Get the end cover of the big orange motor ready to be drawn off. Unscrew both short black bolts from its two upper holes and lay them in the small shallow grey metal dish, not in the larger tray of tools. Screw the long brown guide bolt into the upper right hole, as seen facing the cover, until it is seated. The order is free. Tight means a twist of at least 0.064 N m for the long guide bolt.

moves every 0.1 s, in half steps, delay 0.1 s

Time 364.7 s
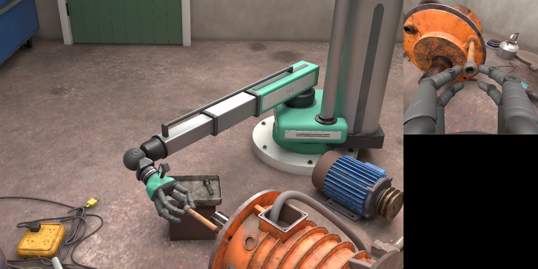C531 R481732523565531431435475428028t518478647i518522646m482522646r482478646e459713583

R492490487424468573500
R495488489423468571500
R497488490423470571500
R499486492423472571500
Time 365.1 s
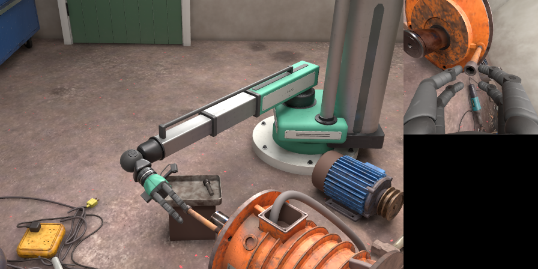C531 R480730520566528430484414451028t518478647i518522646m482522646r482478646e457713581

R502484496421472571500
R504484500422472573500
R504484502420476573500
R507484505422478573500
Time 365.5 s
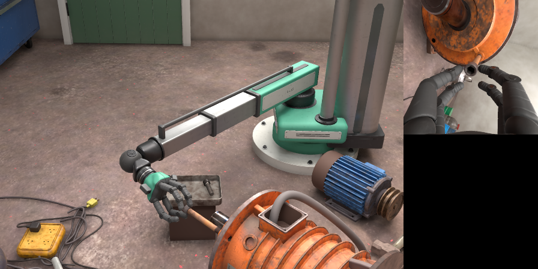C531 R480727519567522429540409510028t518478647i518522646m482522646r482478646e457713581

R511488507422478573500
R511490509422478575500
R509494507440484559500
R504498504473494527500
